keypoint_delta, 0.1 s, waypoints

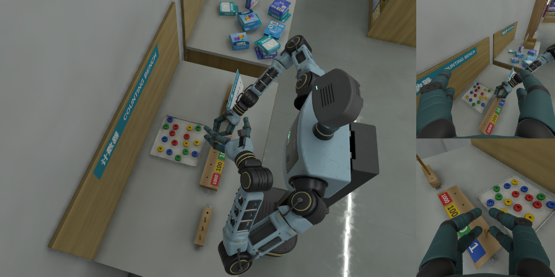R 87 1262 695, -63 62 -48, -61 0 80, 11, tips 19 -14 131, 19 13 131, -19 14 131, -19 -14 131. L 84 824 466, -31 33 89, 95 7 30, 112, tips 19 66 131, 19 -66 131, -19 -66 131, -19 66 131. Base. Camera 1399, 3 89 46, 100 -3 0

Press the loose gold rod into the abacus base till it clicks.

R506482494505500494499500501t500499500i500501500m500501500r500499500 L500500500500500499500500499
